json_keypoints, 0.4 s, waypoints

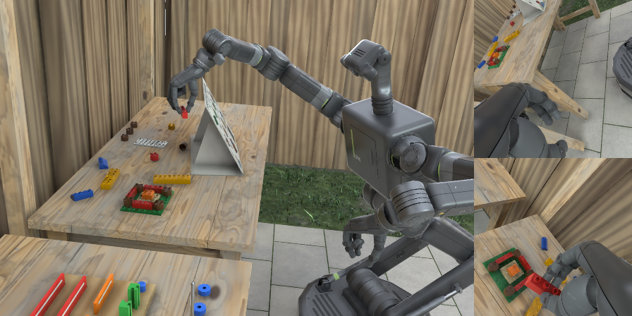R 704 -144 298, -1 0 -100, 100 -1 -1, 10, tips 16 33 124, 24 59 125, 7 58 125, -10 43 56, -22 42 50. L 387 438 106, 0 0 -100, -26 96 0, 28, tips 15 -25 124, 24 -68 125, 6 -68 125, -10 -40 66, -21 -39 60. Base. Camera 977 1237 724, -29 -88 -38, -96 29 6
{"right": {"points": [705.1, -143.9, 418.2, 689.1, -143.7, 298.3, 719.2, -144.1, 298.1], "thumb": [15.6, 33.4, 124.0], "index": [23.9, 58.7, 125.3], "middle": [6.9, 58.3, 125.0], "ring": [-10.3, 43.2, 55.7], "little": [-22.1, 41.9, 50.4]}, "left": {"points": [386.9, 438.0, 226.2, 380.8, 461.3, 106.2, 393.5, 414.7, 106.3], "thumb": [15.0, -25.1, 124.0], "index": [23.8, -68.5, 125.3], "middle": [6.2, -68.3, 125.0], "ring": [-9.9, -39.8, 66.3], "little": [-21.2, -38.7, 60.0]}, "base": [0.0, 0.0, 0.000]}

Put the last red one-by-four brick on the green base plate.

{"right": {"points": [747.1, -95.5, 269.2, 737.6, -91.5, 149.2, 756.1, -99.1, 149.2], "thumb": [18.0, 54.3, 116.0], "index": [21.3, 47.9, 121.3], "middle": [5.8, 47.2, 119.9], "ring": [-10.7, 42.7, 55.5], "little": [-21.7, 41.9, 50.3]}, "left": {"points": [387.0, 437.9, 226.3, 380.9, 460.9, 106.2, 393.5, 414.7, 106.3], "thumb": [15.2, -25.1, 124.0], "index": [23.9, -67.7, 125.3], "middle": [5.7, -68.0, 125.0], "ring": [-10.0, -39.9, 66.3], "little": [-20.9, -38.6, 60.0]}, "base": [-0.1, -0.1, 0.000]}
